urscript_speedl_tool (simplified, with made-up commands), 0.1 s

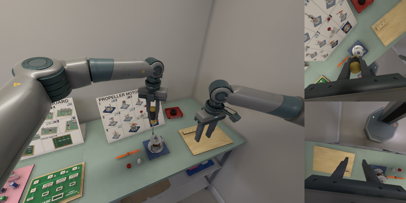R 249 479 383, 0 100 0, -93 0 -36, 56. L 3 421 469, 0 100 -1, 97 0 -24, 29. Base. Camera 667, 0 57 82, 100 0 0

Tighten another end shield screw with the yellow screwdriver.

right: speedl(in_tool([0.000, 0.000, 0.000, 0.00, 0.00, 0.00]), a=5)
right: rq_move(144)
left: speedl(in_tool([0.014, 0.006, 0.007, -0.02, -0.01, -2.12]), a=5)
left: rq_move(218)
set_base([0.000, 0.000, 0.00])
